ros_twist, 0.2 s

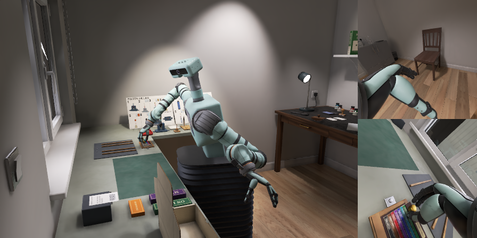R 410 -369 43, 7 1 -100, 82 57 6, 21, tips 12 23 104, 20 56 105, 5 56 106. L -47 628 116, 23 52 -82, 91 -42 -2, 81, tips 13 10 103, 18 -89 104, 3 -90 105. Base. Camera 316 1463 649, -9 -97 -24, -100 9 -2

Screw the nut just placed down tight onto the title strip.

right_twist: {linear: {x: 0.001, y: -0.001, z: 0.001}, angular: {x: -0.01, y: -0.02, z: 0.03}}
right_gripper: {position: 0.021}
right_thumb: {thumb_x: 0.000, thumb_y: 0.000, thumb_z: 0.000}
right_index: {index_x: 0.000, index_y: 0.000, index_z: 0.000}
right_middle: {middle_x: 0.000, middle_y: 0.000, middle_z: 0.000}
left_twist: {linear: {x: 0.000, y: 0.000, z: 0.000}, angular: {x: 0.00, y: 0.00, z: 0.00}}
left_gripper: {position: 0.081}
left_thumb: {thumb_x: 0.000, thumb_y: 0.000, thumb_z: 0.000}
left_index: {index_x: 0.000, index_y: 0.000, index_z: 0.000}
left_middle: {middle_x: 0.000, middle_y: 0.000, middle_z: 0.000}
cmd_vel: {linear: {x: 0.000, y: 0.000}, angular: {z: 0.00}}
